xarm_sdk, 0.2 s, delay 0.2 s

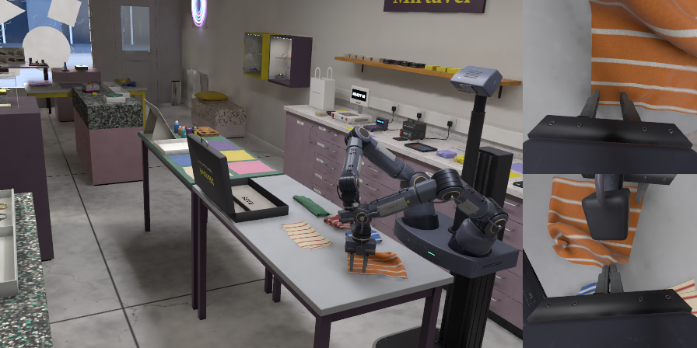R 465 -78 922, -8 27 -96, 94 -30 -16, 2. L 544 51 864, 0 0 -100, -84 55 0, 38. Base. Camera 1660 1432 1774, -43 -85 -30, -90 43 4
right.set_servo_cartesian([464.5, -78.3, 921.9, -170.5, -13.1, 70.4])
right.set_gripper_position(17)
left.set_servo_cartesian([544.4, 50.6, 863.6, -179.8, -0.2, -123.3])
left.set_gripper_position(290)
base.move(0.0, 0.0, 0.0)

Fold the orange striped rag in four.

right.set_servo_cartesian([464.7, -78.3, 921.6, -170.4, -13.1, 70.4])
right.set_gripper_position(23)
left.set_servo_cartesian([543.6, 51.1, 859.9, -179.9, -0.2, -123.3])
left.set_gripper_position(244)
base.move(-0.1, 0.0, 0.0)
